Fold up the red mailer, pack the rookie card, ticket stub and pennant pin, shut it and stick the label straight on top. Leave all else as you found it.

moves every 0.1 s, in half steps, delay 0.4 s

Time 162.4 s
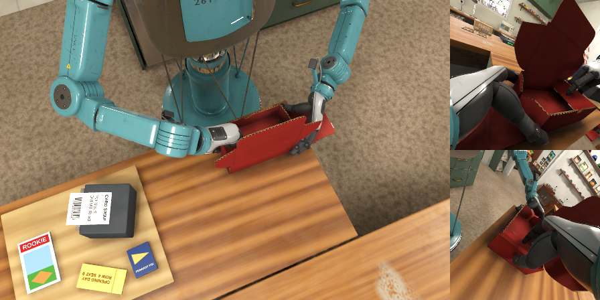C569 R502721337505600502594495535021t515521624i515570625m506544574e416687354 L541728351413538469467503594096t515524617i522384620m505392625e596699457

Rt500501500 Li500508504m500506501
hold
Lt499495502m500504501
Lt498496501
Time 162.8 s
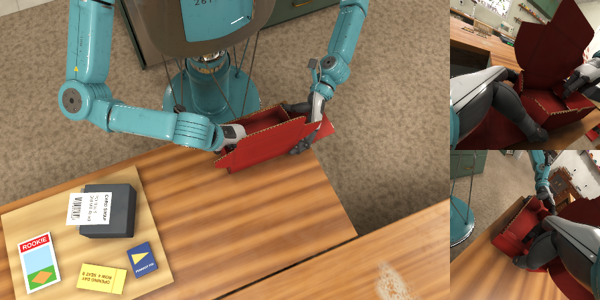C569 R502724337490599496593511535022t515520624i515571625m506544574e420686352 L541728351413537469467503594096t515524617i521386620m505391625e596699457

hold
Rt501502500 L497502501t499497501i500509504
R500502500 Lm499503500
hold
hold
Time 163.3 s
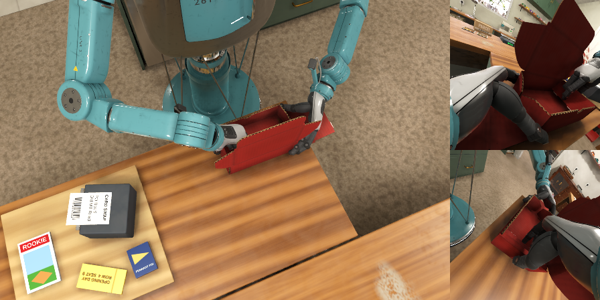C569 R502724337491599496593510535022t515520625i515572625m506544574e420685352 L541728351413537468467503594096t515524617i522384619m505391625e596699457

R496502499501500498500t500508499i500494499 Lm500504501
R492502497501500496500t501520495i502482495m500500497 Lt498497501
R489500496502500494500t503530490i504471490
R491498497t503530489i504472489m500500497
R495498496502500494500t503528489i503480492m500500497
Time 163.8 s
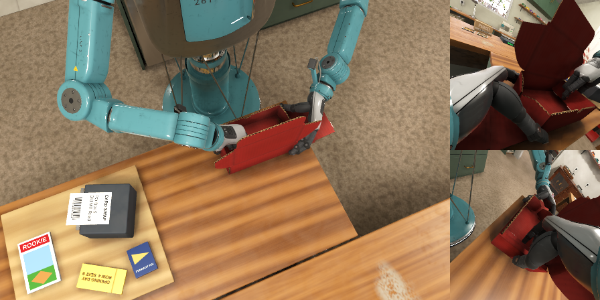C569 R502724337491600496593510535021t515521625i515572625m506544574e420685352 L541728351413537468467503594096t515524617i522383619m505391625e596699457

R495496496t503528489i502490497m500500497
R495496496501500496500t503529488m500500497
R498498499t503529488i502487495m500500497
Ri502484493m500500497
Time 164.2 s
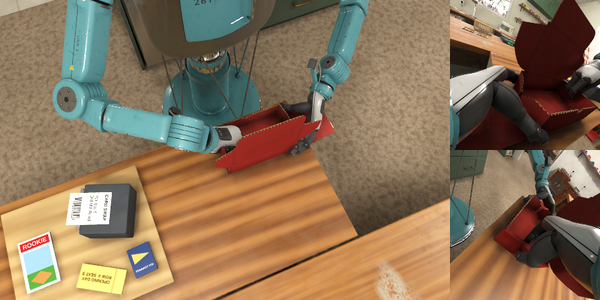C569 R500724336494600497593507535001t516532622i518551619m506545571e417686353 L541728351413537468467503594096t515524617i522383619m505391625e596699457

Rt503528488m500500497
Ri503483492m500500497
Ri501482491
Rm500499498 Li499509504
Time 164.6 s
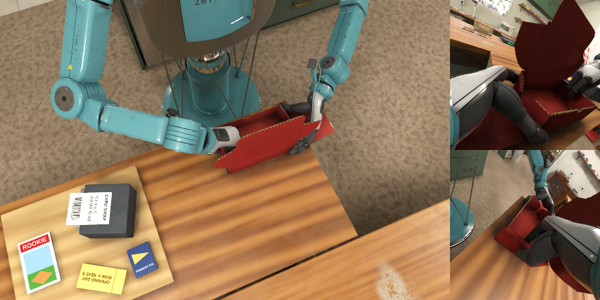C569 R499724336495600498593505535000t516535623i517553622m506546567e416685353 L541728351413537468467503594096t515524617i522383619m505391625e596699457

hold
hold
R502504501t504522491i503487495m500500499
R502510501t503518493i501490497
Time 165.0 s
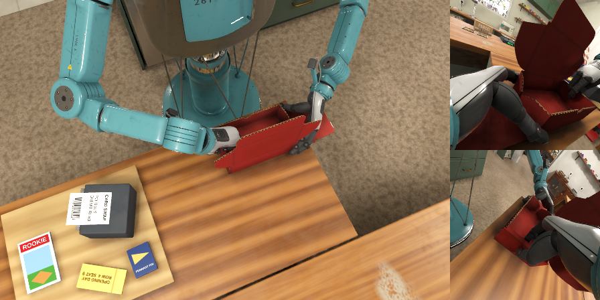C569 R499724336495600498593505535000t515536623i517554622m506545564e416686353 L541728351413538468467503594096t515524617i522383619m505391625e596699457

R502514501501500498500t503516494i501493498
R502518501t502514495i500494498
R502522501t502513496i500496499
R502526501t502512496i500497499
R501528503t500510497i501495498
R499528502503498499500
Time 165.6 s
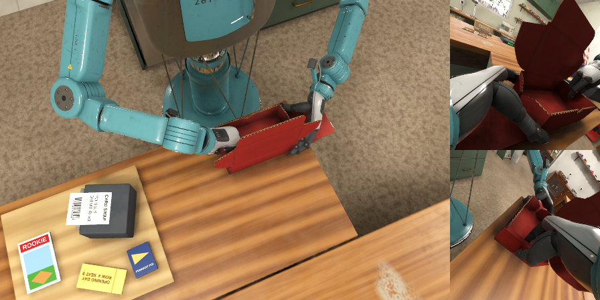C569 R499724336497600498594504535000t516535623i517554623m506545563e415686353 L541728351413538468467503594096t515524617i522383619m505391625e596699457

R499528502
R497526501502500501500t500511497i500497499
R497526501
Rt500511497
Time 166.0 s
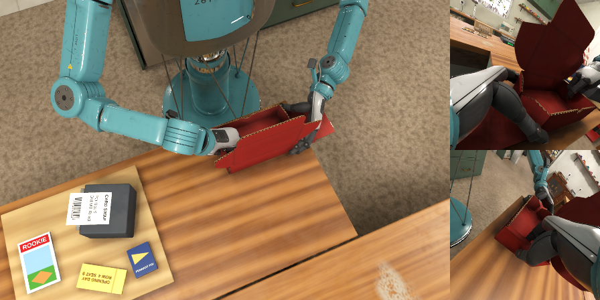C569 R500725336497600498594503535001t516534623i517553622m506546560e416686354 L541728351413537468467503594096t515524617i522383619m505391625e596699457

R497526501
hold
hold
R497528501
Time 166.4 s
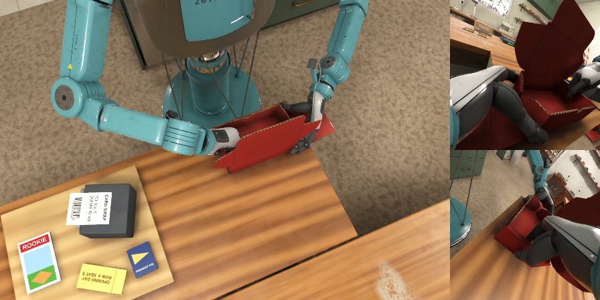C569 R500726336498600497593503536001t516533624i517553622m506546560e415686354 L541728351413537468467503594096t515524617i522383619m505391625e596699457

R497532501
R497534501i500498500
R496536501
R496536501
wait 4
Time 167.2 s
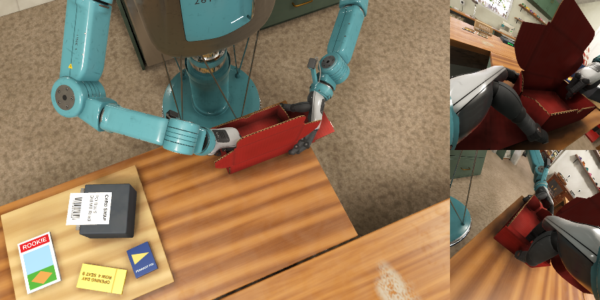C569 R500726336498600497593503536002t516532624i517553623m507545559e416687354 L541728351413537468467503594096t515524617i522383619m505391625e596699457

R501502496500500500500
hold
Rt500511497
Rt500513497i501494498
hold
R500500500500500500500
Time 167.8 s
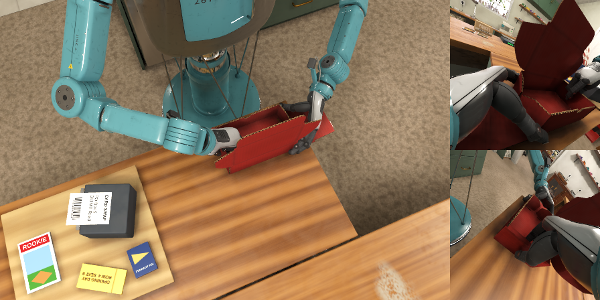C569 R500725335497600496593504536001t516533624i517554623m506546560e416686353 L541728351413537468467503594096t515524617i522383619m505391625e596699457

Rt500513496i501495498
hold
hold
R500500500t500512496
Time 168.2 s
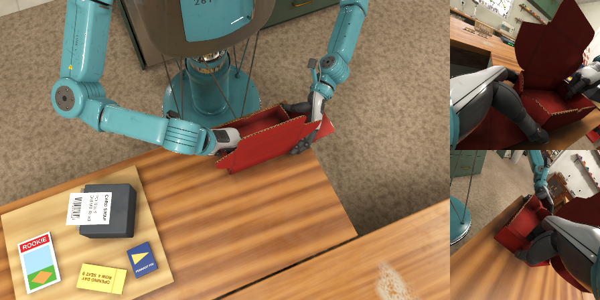C569 R500725335498600496593503536001t516533624i517553623m506546561e416686354 L541728351413537468467503594096t515524617i522383619m505391625e596699457

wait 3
Rt500511497
Rt500505499i500497499m500500501
Rt500499500i500501500
hold
Rt500498500i500502500
Ri500502500
Rt500497500i500504500
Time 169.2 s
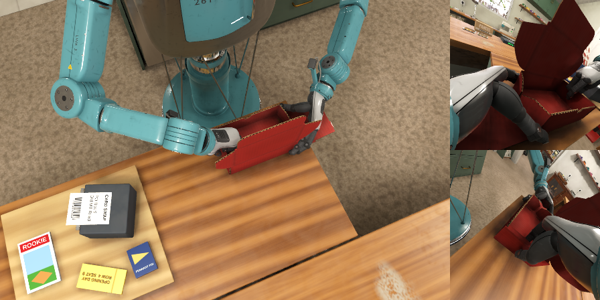C569 R500725335498600496593504536002t516533625i517554624m506546561e415686354 L541728351413537468467503594096t515524617i522383619m505391625e596699457

Rt499490499i499513501m500500502
Ri498515501m500499504
Rt499494500i498515501m500499506
Ri499510500m500498511
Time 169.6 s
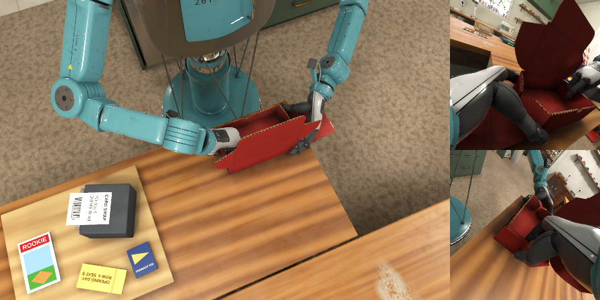C569 R500725335498600496593503536007t516530625i517558624m506546562e415686354 L541728351413537468467503594096t515524617i522383619m505391625e596699457

Rm500499511
Ri500498500
Ri500494501m499501508
Ri501493501m499500506
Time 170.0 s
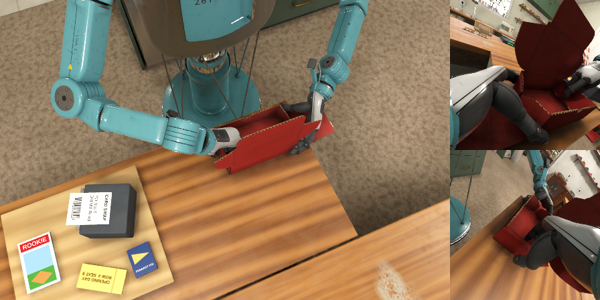C569 R500725335498600496593503536023t515522624i515576625m506544567e415686353 L541728351413537468467503594096t515524617i522383619m505391625e596699457

Ri501494500
hold
R497512501501500503500i500496499m500500502
R498524506504500508500m500500501
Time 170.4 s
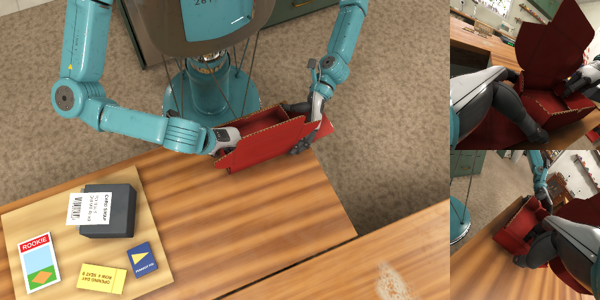C569 R500725335498600496593503536022t515522625i515574626m506544577e416686353 L541728351413537468467503594096t515524617i522383619m505391625e596699457

R500520506503500510500m501500500
R503504503501502509500m501498499
R504492501499502508500m500499500
R506484502497500508500i499500500m500499499
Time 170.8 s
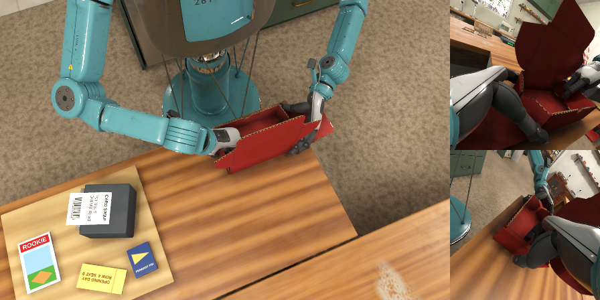C569 R500726336496600497593505536020t515522625i516570625m506545578e416687353 L540728351413537468467503594096t515524617i522383619m505391625e596699457

Rm500499498
R502494501i500501500
Rm500500498
hold
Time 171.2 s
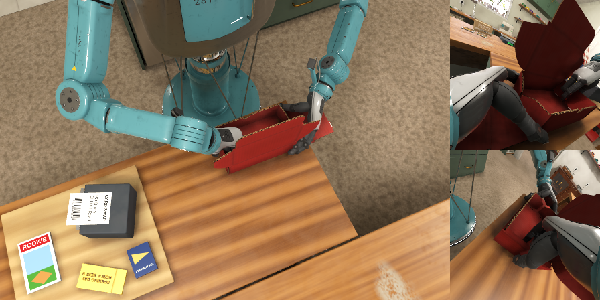C569 R501726336490599496593511535019t515522625i515570625m506543578e419686352 L541728351413537468467503594096t515524617i522383619m505391625e596699457

hold
Rm500500499
Lt498498500
Lm499503500
